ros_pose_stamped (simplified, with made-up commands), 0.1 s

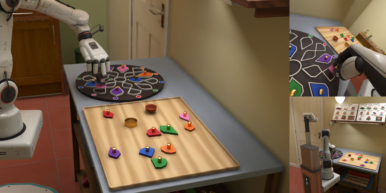R 448 257 79, 2 -1 -100, 54 -84 2, 5, tips 21 53 177, 33 80 178, 9 78 178, -15 61 80, -31 59 73. Base. Camera 508 -1400 789, 8 90 -43, 100 -8 2
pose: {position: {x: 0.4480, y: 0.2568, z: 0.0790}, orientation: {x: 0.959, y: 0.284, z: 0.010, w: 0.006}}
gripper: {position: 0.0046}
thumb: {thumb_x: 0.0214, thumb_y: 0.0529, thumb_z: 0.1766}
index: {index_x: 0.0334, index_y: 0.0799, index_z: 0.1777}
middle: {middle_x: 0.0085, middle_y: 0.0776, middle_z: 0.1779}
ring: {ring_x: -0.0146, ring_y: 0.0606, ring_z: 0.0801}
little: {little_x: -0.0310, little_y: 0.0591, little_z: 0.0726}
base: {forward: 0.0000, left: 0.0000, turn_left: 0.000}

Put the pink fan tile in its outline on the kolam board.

pose: {position: {x: 0.4433, y: 0.2683, z: 0.0661}, orientation: {x: 0.968, y: 0.250, z: 0.001, w: -0.002}}
gripper: {position: 0.0000}
thumb: {thumb_x: 0.0216, thumb_y: 0.0596, thumb_z: 0.1746}
index: {index_x: 0.0331, index_y: 0.0760, index_z: 0.1764}
middle: {middle_x: 0.0082, middle_y: 0.0739, middle_z: 0.1768}
ring: {ring_x: -0.0149, ring_y: 0.0606, ring_z: 0.0803}
little: {little_x: -0.0303, little_y: 0.0585, little_z: 0.0732}
base: {forward: 0.0000, left: -0.0001, turn_left: 0.000}
